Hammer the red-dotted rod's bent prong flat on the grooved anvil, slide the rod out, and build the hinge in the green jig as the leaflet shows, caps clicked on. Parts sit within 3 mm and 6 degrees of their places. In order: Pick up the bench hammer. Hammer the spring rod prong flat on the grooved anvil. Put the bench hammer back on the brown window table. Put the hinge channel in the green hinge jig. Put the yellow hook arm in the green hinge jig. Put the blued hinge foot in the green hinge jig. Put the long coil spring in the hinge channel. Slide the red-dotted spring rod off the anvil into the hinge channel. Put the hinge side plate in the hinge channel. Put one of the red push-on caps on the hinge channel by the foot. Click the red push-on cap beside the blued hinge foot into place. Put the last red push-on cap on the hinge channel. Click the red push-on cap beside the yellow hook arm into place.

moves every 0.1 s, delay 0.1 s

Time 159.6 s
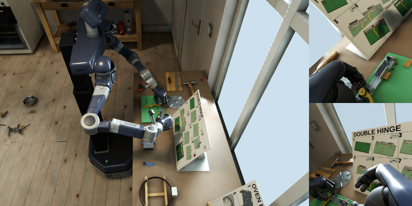C548 R510758457481558579597500524027t516525624i524567625m507567625r490540566l478539559e419718413 L508795518501599484408507538022t515472624i523434625m506435625r490459565l478461559e453760609

L490485498501496500500r500501501
L479488495503492501500e505500488
L466496491505488501500e502504480
L459501489505485501500e500507473
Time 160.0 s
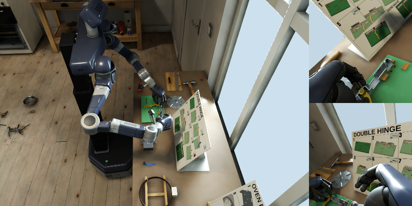C548 R510758457481558579597500524027t516525624i524567625m507567625r490540566l478539559e419718413 L503791517501599486405505532022t515472624i523434625m506435625r490460566l479461559e454760606

L457502489505483501500e500505468
L458502490506483501500
L460502490506485502500
L467505492505488502500
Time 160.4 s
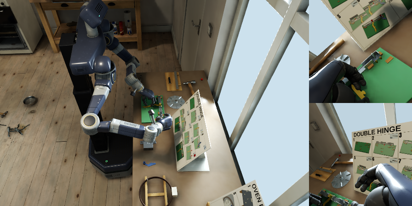C548 R510758457481558579597500524027t516525624i524567625m507567625r490540566l478539559e419718413 L486792512502600494400502508022t515472624i523434625m506435625r490460566l479461559e454763593

L475508495504491501500
L486513497502494500500
L494516499
L498513502
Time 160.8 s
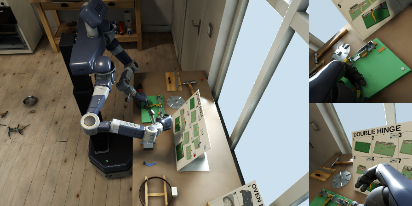C548 R510758457481558579597500524027t516525624i524567625m507567625r490540566l478539559e419718413 L475795509501600500400501493022t515472624i523434625m506435625r490460566l479461559e452764583

L499506505
L499502506e501500505
L499500506
L499499506
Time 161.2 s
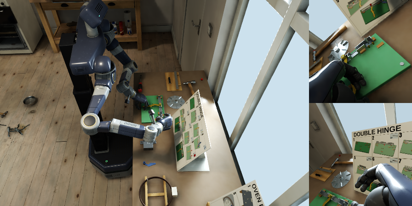C548 R510758457481558579597500524027t516525624i524567625m507567625r490540566l478539559e419718413 L474799510501600500400501493022t515472624i523434625m506435625r490460566l479461559e451765585

L498499506
L498494504
L499487502
L499481500
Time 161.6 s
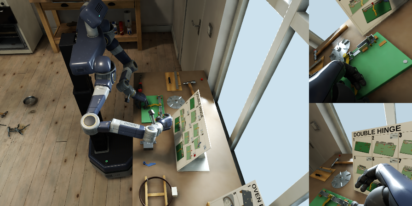C548 R510758457481558579597500524027t516525624i524567625m507567625r490540566l478539559e419718413 L474798512501600500400501493022t515472624i523434625m506435625r490460566l479461559e450765587

L499479499
L499485499
L499494500
hold
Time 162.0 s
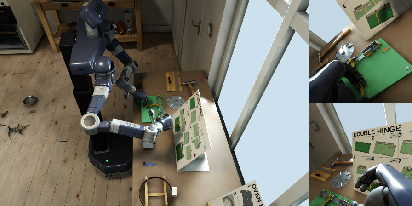C548 R510758457481558579597500524027t516525624i524567625m507567625r490540566l478539559e419718413 L474791512501600500400501493022t515472624i523434625m506435625r490460566l479461559e453764584

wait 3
L499500501
hold
hold
L503500502
L508500503
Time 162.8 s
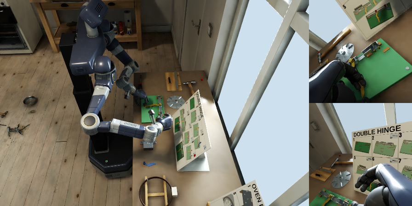C548 R510758457481558579597500524027t516525624i524567625m507567625r490540566l478539559e419718413 L474791512501600500400501493022t515472624i523434625m506435625r490460566l479461559e453764584

L510500503
L510499502
L510499502
L510499502
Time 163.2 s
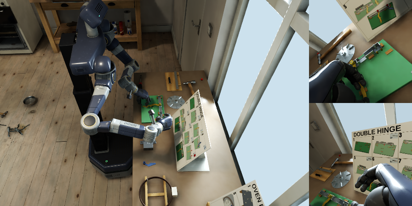C548 R510758457481558579597500524027t516525624i524567625m507567625r490540566l478539559e419718413 L479791513500600500400500494022t515472624i523434625m506435625r490460566l479461559e454763586

L510499503e506496503
L510500503
L510500503
L509499502
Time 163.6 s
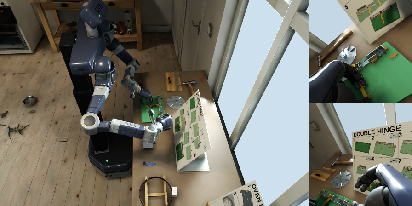C548 R510758457481558579597500524027t516525624i524567625m507567625r490540566l478539559e419718413 L484791513501600500400501493022t515472624i523434625m506435625r490460566l479461559e455762587

L509499502
L510499503
L510500503
L510500502
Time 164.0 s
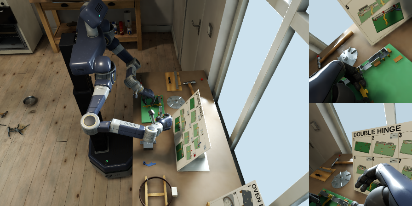C548 R510758457481558579597500524027t516525624i524567625m507567625r490540566l478539559e419718413 L488791514500600500400500493022t515472624i523434625m506435625r490460566l479461559e456761588

L509499502
L509499502
L510499503
L510499503
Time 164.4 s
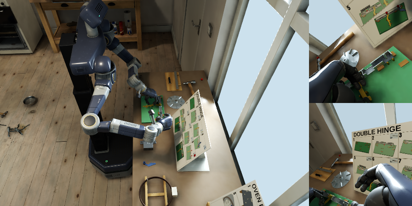C548 R510758457481558579597500524027t516525624i524567625m507567625r490540566l478539559e419718413 L493791515500600500400500494022t515472624i523434625m506435625r490460566l479461559e457761589

L510500503
L510500502
L509499502
L509499502
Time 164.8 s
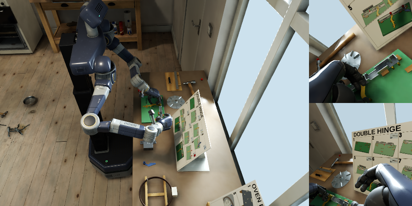C548 R510758457481558579597500524027t516525624i524567625m507567625r490540566l478539559e419718413 L498791516500600500400500493022t515472624i523434625m506435625r490460566l479461559e458760589

L510499502
L510499503e506495502
L509500503
L510500503
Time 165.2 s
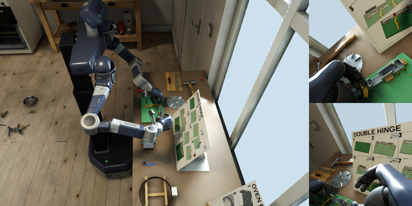C548 R510758457481558579597500524027t516525624i524567625m507567625r490540566l478539559e419718413 L503791516500600500400500494022t515472624i523434625m506435625r490460566l479461559e460759590

L510499502
L509499502
L509499502
L509500503
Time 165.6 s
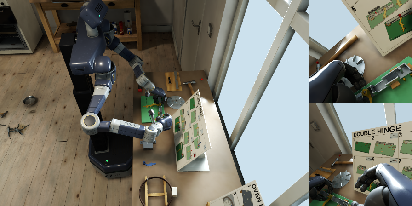C548 R510758457481558579597500524027t516525624i524567625m507567625r490540566l478539559e419718413 L508791517500600500400500493022t515472624i523434625m506435625r490460566l479461559e462757590

L506503502
L502506501
L500507501
L499507501500500500500
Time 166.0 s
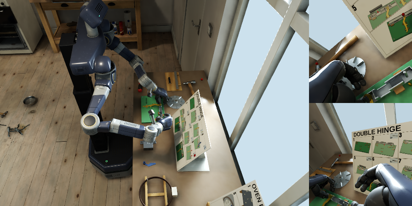C548 R510758457481558579597500524027t516525624i524567625m507567625r490540566l478539559e419718413 L510792518500600500400500493022t515472624i523434625m506435625r490460566l479461559e462757591

L498506501
L496505500
L490501500
L483497499
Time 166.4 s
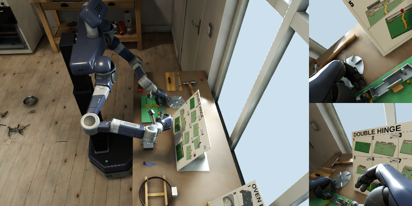C548 R510758457481558579597500524027t516525624i524567625m507567625r490540566l478539559e419718413 L510795518500600500400500493022t515472624i523434625m506435625r490460566l479461559e461758591

L480494498
L478493497e499501498
L478493497e500500497
L477494496m501503499
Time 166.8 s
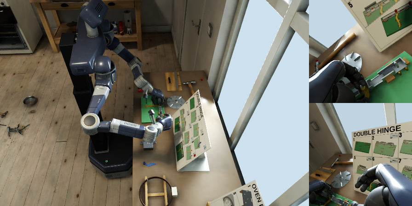C548 R510758457481558579597500524027t516525624i524567625m507567625r490540566l478539559e419718413 L503793517501600500400501493024t515472624i523434625m506432626r490460566l479461559e459759591

L478494497
L478493497
L478493498
L479494499
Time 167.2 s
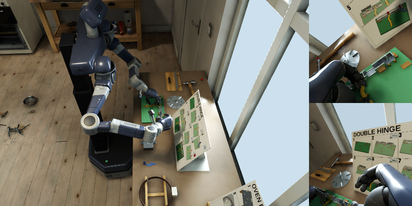C548 R510758457481558579597500524027t516525624i524567625m507567625r490540566l478539559e419718413 L493790515501600500400501494022t515472624i523434625m507435625r490460566l479461559e457761589

L479494498
L478494497
L478494497e501499493
L479494498
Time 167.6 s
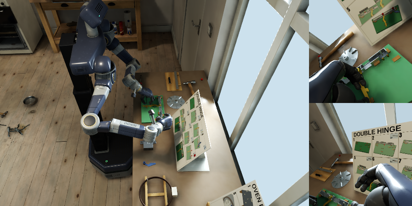C548 R510758457481558579597500524027t516525624i524567625m507567625r490540566l478539559e419718413 L484788513500600500400500493022t515472624i523434625m507435625r490460566l479461559e456762586

L479493498
L481494498
L488497499
hold
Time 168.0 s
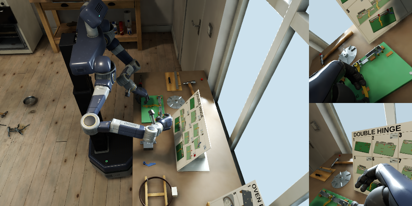C548 R510758457481558579597500524027t516525624i524567625m507567625r490540566l478539559e419718413 L475785512501600500400501493022t515472624i523434625m507435625r490460566l479461559e455762583

hold
hold
Re500508502 L499499501
Re499521506
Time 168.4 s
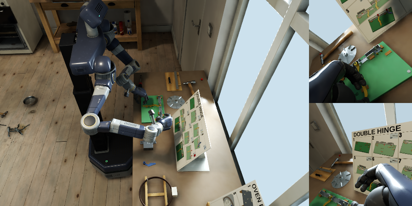C548 R510758457481558579597500524027t516525624i524567625m507567625r490540566l478539559e419718413 L474785512500600500400500493022t515472624i523434625m507435625r490460566l479461559e455762583

Re499529509
Re501531511
Re503532513
Re505532515
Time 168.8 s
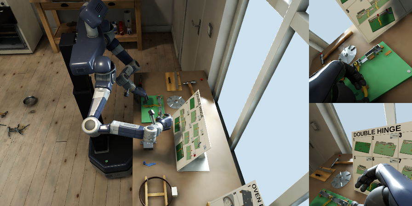C548 R510758457481558579597500524027t516525624i524567625m507567625r490540566l478539559e418729416 L474785512500600500400500493022t515472624i523434625m507435625r490460566l479461559e455762583

Re507531516
R499499501500499500500e509529517
Re511527517
Re512526518
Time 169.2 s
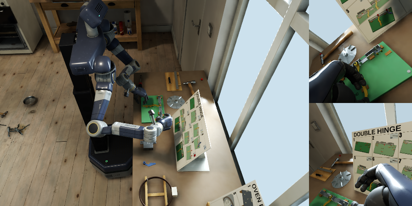C548 R510758457480557580597500524027t516525624i524567625m507567625r490540566l478539559e420743423 L474785512500600500400500493022t515472624i523434625m507435625r490460566l479461559e455762583

Re513525519
Re514522519
Re515520519
Re516518519
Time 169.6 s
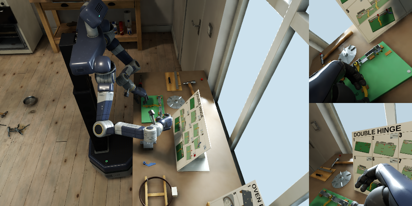C548 R510758457480557580597500524027t516525624i524567625m507567625r490540566l478539559e426754432 L474785512500600500400500493022t515472624i523434625m507435625r490460566l479461559e455762583

Re517516519
Re517514518
R499499501500500500500e517512518
Re517510517
